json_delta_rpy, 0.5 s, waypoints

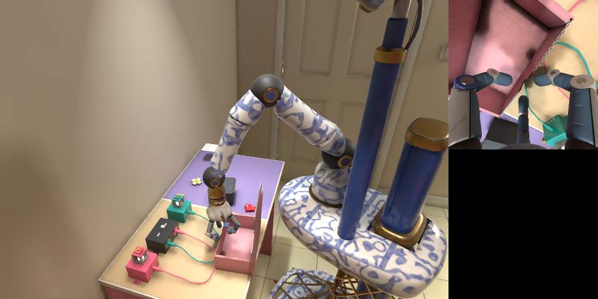R 317 313 74, -6 -3 -100, 85 52 -7, 40, tips 0 -28 133, 24 14 133, -24 14 132. Base. Camera -244 846 892, 61 -61 -51, -73 -69 -4

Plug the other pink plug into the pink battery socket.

{"arm": {"position": {"x": 2.7, "y": -2.9, "z": -40.0}, "rotation": {"roll": 0.2, "pitch": -0.5, "yaw": 0.1}, "thumb": {"thumb_x": 0.0, "thumb_y": -0.3, "thumb_z": 0.3}, "index": {"index_x": -0.1, "index_y": -0.2, "index_z": 0.3}, "middle": {"middle_x": 0.3, "middle_y": -0.7, "middle_z": 0.4}}, "base": {"forward": -0.1, "left": -0.2, "turn_left": 0.0}}
